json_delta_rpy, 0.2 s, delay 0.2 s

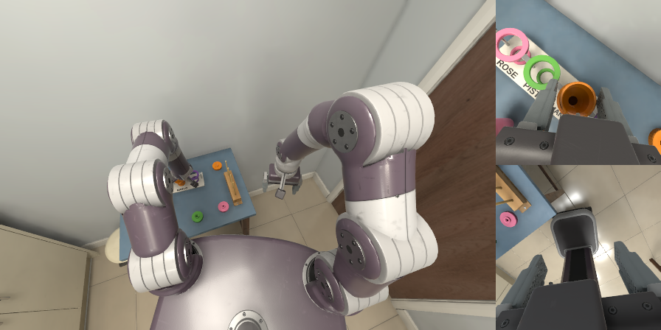R 341 -79 290, 0 0 -100, 0 -100 0, 94. L 480 405 106, 38 49 -78, 79 -62 0, 56. Base. Camera 14 7 913, 56 5 -83, 9 -100 0

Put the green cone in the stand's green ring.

{"left": {"position": {"x": -6.8, "y": -5.8, "z": 22.0}, "rotation": {"roll": -0.3, "pitch": 0.1, "yaw": -0.7}}}
